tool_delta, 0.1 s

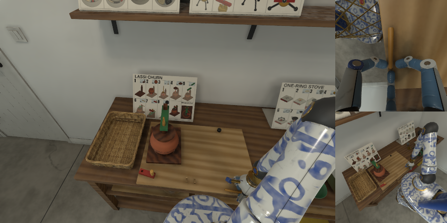R 352 809 249, 0 100 -1, 65 0 76, 20, tips 0 -17 133, 17 9 133, -16 9 133. Base. Camera 826, 0 71 70, 100 0 0

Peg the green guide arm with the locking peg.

R500500500500500500493t500504500i495497500m504497500
